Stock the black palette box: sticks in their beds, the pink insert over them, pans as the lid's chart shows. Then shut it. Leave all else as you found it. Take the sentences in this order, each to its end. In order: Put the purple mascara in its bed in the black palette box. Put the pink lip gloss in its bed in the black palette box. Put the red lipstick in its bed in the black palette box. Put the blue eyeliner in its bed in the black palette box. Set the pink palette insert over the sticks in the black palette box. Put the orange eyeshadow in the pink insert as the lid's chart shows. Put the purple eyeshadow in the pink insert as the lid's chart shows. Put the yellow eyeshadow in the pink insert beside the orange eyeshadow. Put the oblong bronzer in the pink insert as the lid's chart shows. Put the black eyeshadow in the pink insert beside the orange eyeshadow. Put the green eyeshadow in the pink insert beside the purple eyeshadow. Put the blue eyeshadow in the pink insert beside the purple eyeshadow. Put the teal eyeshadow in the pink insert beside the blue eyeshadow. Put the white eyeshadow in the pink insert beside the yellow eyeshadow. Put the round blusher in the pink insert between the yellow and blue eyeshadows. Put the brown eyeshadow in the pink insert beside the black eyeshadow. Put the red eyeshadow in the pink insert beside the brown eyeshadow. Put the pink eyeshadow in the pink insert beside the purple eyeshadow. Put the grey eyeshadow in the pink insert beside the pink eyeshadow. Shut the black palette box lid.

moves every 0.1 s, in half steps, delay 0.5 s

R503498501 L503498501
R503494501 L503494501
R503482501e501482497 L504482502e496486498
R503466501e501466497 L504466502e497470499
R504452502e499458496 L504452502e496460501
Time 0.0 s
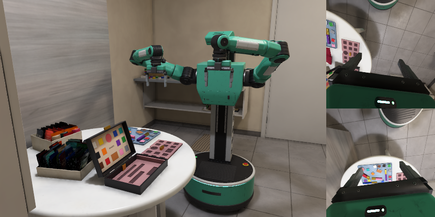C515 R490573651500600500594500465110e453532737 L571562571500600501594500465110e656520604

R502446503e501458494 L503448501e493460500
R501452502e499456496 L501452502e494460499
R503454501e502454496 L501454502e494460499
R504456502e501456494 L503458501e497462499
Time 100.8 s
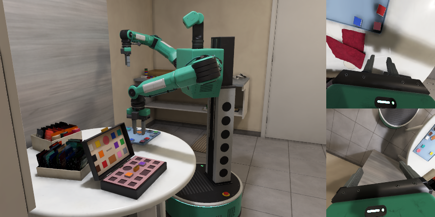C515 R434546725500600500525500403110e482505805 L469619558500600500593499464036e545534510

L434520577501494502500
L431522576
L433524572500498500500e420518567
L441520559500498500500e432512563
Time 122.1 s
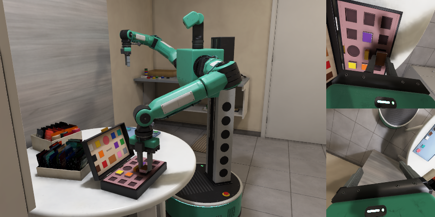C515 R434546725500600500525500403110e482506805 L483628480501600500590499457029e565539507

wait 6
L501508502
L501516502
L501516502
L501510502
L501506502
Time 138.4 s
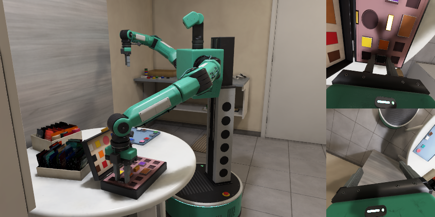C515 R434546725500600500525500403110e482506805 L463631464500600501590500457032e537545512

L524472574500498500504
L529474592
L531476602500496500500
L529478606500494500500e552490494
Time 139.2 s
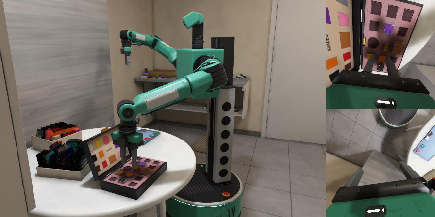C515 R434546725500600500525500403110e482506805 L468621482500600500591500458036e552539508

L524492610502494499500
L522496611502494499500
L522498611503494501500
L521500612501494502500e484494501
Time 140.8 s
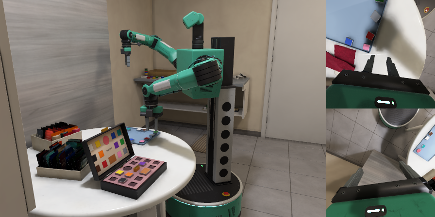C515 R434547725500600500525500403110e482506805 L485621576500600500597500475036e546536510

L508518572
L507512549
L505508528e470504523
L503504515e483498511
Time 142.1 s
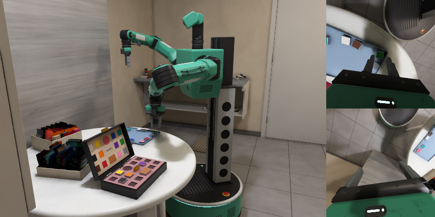C515 R434546725500600500525500403110e482506805 L489630615501600500598499479036e503543530

hold
L502500499
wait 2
L501518497
L497534495
L498536497
L501528497
L502516499
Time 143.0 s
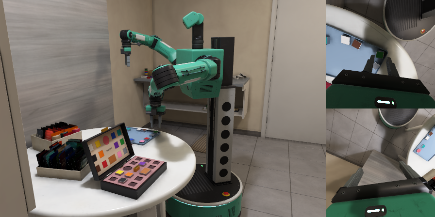C515 R434546725500600500525500403110e482506805 L489630615501600500598499479036e504543530

L502506499
hold
L503500501500502500496
hold
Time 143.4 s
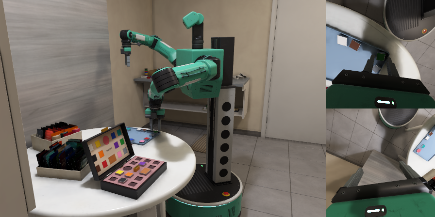C515 R434546725500600500525500403110e482506805 L488636615501600500598499479036e503547530

L502500499501500502496
hold
L502500499500500500496
hold
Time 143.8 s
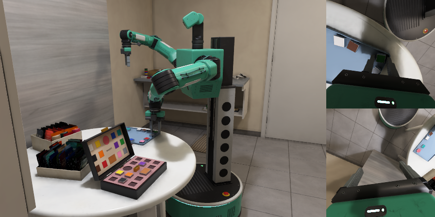C515 R434546725500600500525500403110e482506805 L488638614500600500598500479036e503548530

L502500499500500500496
hold
L502500499500500500496
hold
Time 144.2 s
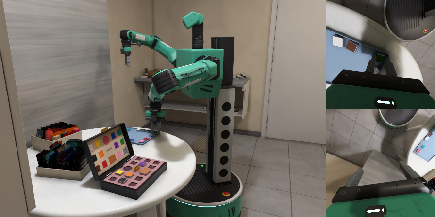C515 R434547725500600500525500403110e482506805 L488638615500600500598500479028e504548530

L502500499500500500505
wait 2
L502492499
L502482499
L502472496
L501466487
L500466461
L499472435e562468456
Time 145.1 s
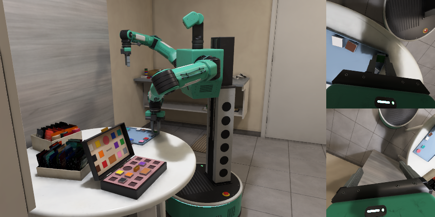C515 R434547725500600500525500403110e482506805 L488638614501600500598499479025e503548530

L499476413500502500500e583466448
L497478400500506500500
L496480394500508500500
L496482394498508501500
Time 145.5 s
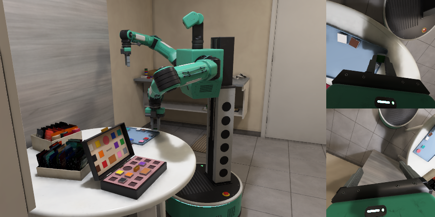C515 R434547725500600500525500403110e482506805 L488632612500600500598500479025e505545528

L497486396498506501500
L496486394498506501500
L496486394497508499500e582494482
L497486396499508498500e574498488
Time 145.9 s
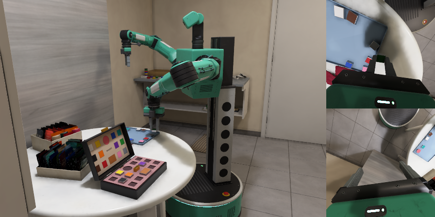C515 R434547725500600500525500403110e482506805 L487627593501600501597500476025e523539517

L495486397500508500500e568502493
L497488396498508501500e558506497
L496490394497508499500e551504497
L496492394500508500500e539504500
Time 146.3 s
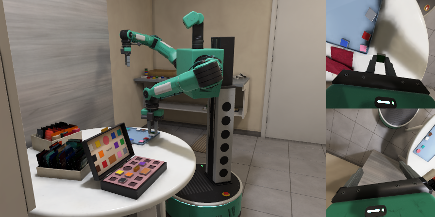C515 R434546725500600500525500403110e482506805 L486624570500600500596500471025e547538509

L495494397500508500500
L495494397498508501500
L495498397497506499500
L497504400497506499500
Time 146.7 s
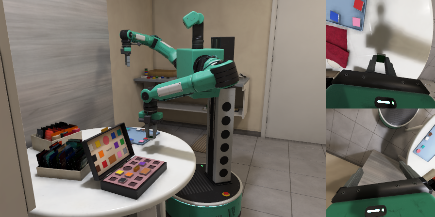C515 R434546725500600500525500403110e482506805 L485621547500600500594500465025e563538507

L497510417
L498516436
L498518465
L499518488
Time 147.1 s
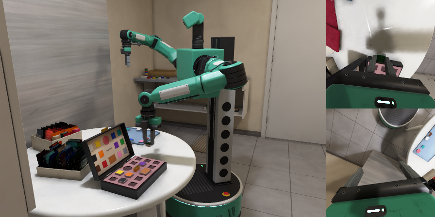C515 R434546725500600500525500403110e482506805 L484621524500600501591500459025e571539507

L502512499500500500500
L503506501
L501502502
hold
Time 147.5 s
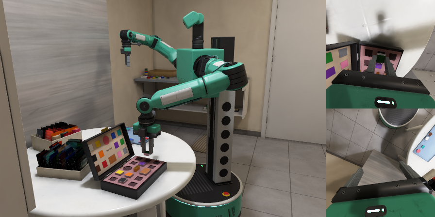C515 R434546725500600500525500403110e482506805 L483624507500600500591500458025e572540507

hold
hold
hold
hold
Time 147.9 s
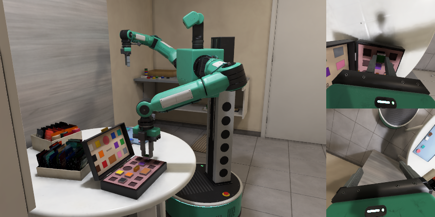C515 R434546725500600500525500403110e482506805 L483626506501600500591500458025e571540507

L501496504
hold
hold
hold
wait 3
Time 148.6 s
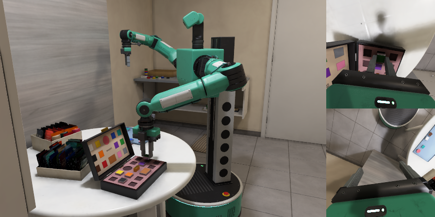C515 R434546725500600500525500403110e482506805 L483626507500600500591500457025e570540507

L501508502
L501518502
L502518499
L503512501
L501506502
L501502502
hold
L501498502
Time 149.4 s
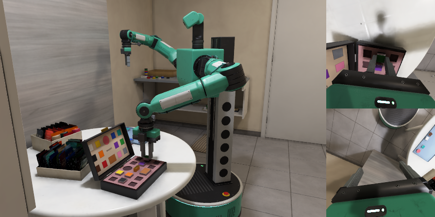C515 R434546725500600500525500403110e482506805 L483628507500600500591500458025e570541507

hold
hold
hold
L501498502500500500510
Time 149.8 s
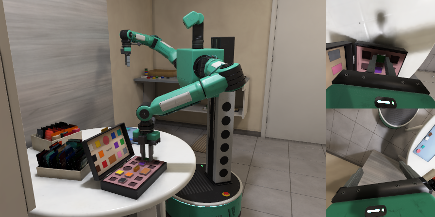C515 R434546725500600500525500403110e482506805 L483631507500600500591500458025e569541507

L501498502500500500507
hold
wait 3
L503490501
L501480502
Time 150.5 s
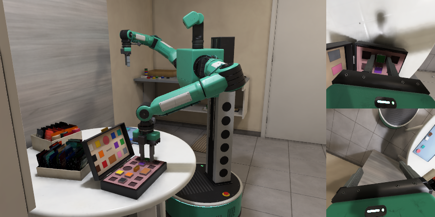C515 R434546725500600500525500403110e482506805 L483631507501600500591500458035e569541507

L501474512
L499472527
L495472557500502500500e491490501
L489474583500504500504e481484501
L483480599500504500500
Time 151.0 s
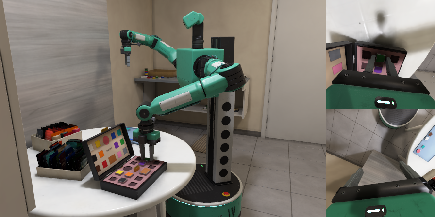C515 R434546725500600500525500403110e482506805 L483630507501600500591499458032e569541507

L477484605500506500500
L472490608500508500500
L470496608500508500500
L466502606501508502500e416486511
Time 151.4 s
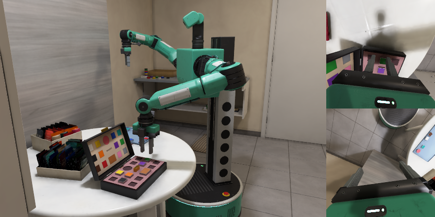C515 R434546725500600500525500403110e482506805 L482624515500600500590500457034e570540507

L463506605501506502500e409484516
L461510602500506500500e399488523
L459516603502508499500
L457520600503508501500
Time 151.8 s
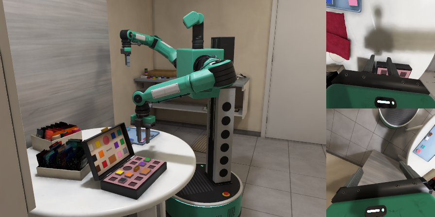C515 R434546725500600500525500403110e482506805 L476622538501600500588499452036e560537507

L458522594501506502500
L464522582
L471520568500502500500e430504536
L480514545501502502500
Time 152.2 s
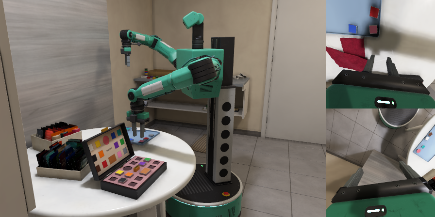C515 R434546725500600500525500403110e482506805 L467623561501600499585499448036e541534511

L488506528
L496502515
L498502508
hold
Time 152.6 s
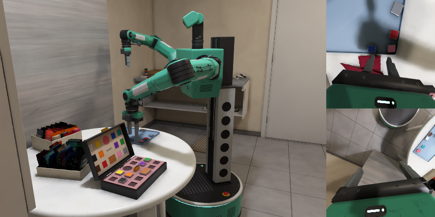C515 R434547725500600500525500403110e482506805 L459629580501600500583499445036e520536519

hold
hold
hold
hold
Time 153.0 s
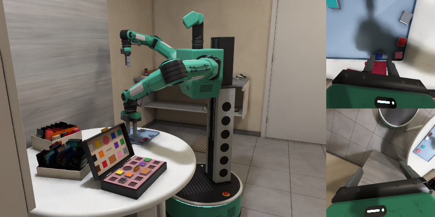C515 R434546725500600500525500403110e482506805 L456631586500600500583500444036e513537523

hold
hold
L502500499
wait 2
L502498499
hold
L502500499
L497516499
L493530500
L496532501
L500526500
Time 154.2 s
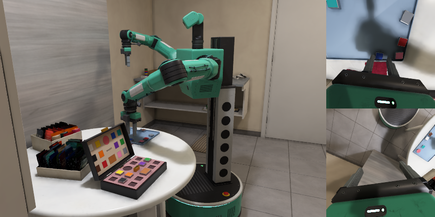C515 R434546725500600500525500403110e482506805 L456631586500600500583500444036e513537523

L502516499
L503508501
L503502501
hold
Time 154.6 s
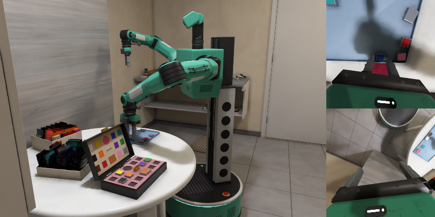C515 R434546725500600500525500403110e482506805 L454635586500600500583500444036e511539524

L502498499500500500496
hold
hold
L500498500500500500496
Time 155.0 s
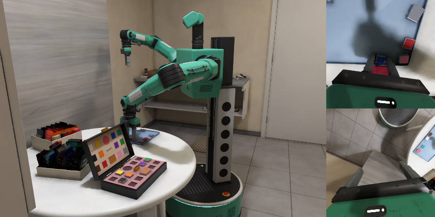C515 R434546725500600500525500403110e482506805 L455639586500600500583500444036e510541525

hold
L503498501500500500496
hold
L502498499500500500496
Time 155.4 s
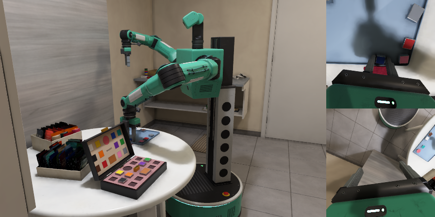C515 R434546725500600500525500403110e482506805 L454639585500600500583500444032e510541525

hold
L501498502500500500496
hold
L502500499500500500505
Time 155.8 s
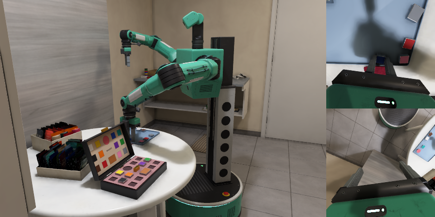C515 R434546725500600500525500403110e482506805 L454639586500600500583500444026e510541525

hold
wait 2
L503490501
L504480499
L507470495
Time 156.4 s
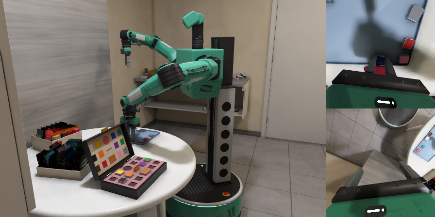C515 R434546725500600500525500403110e482506805 L454639586500600500583500444025e510541525

L513466487
L530464465e544476472
L548466443500498500500
L560464425500496500500
L563466416500494500500
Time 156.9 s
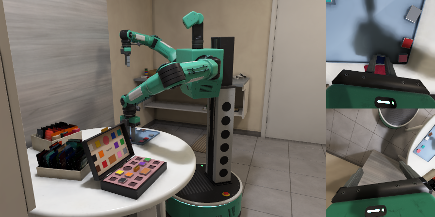C515 R434547725500600500525500403110e482506805 L455636585500600500583500444025e511540524

L559466409500494500500
L554470405499494498500
L546472401499494498500
L539478398499492498500e594504485
